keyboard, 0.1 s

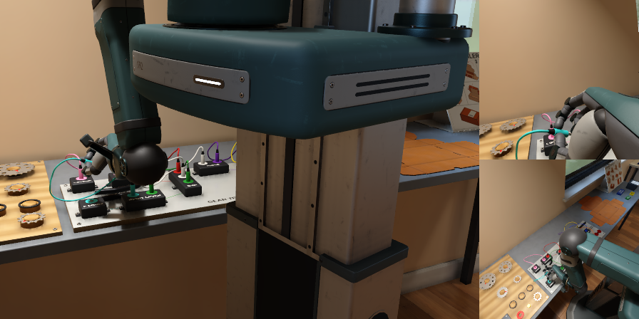R -311 322 951, -79 53 32, 15 -33 93, 0, tips 13 36 105, 22 53 107, 6 46 62. Base. Camera 426, 1 31 95, 100 -2 0

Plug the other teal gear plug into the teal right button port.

> r2 w1 l1 index 0 1 2
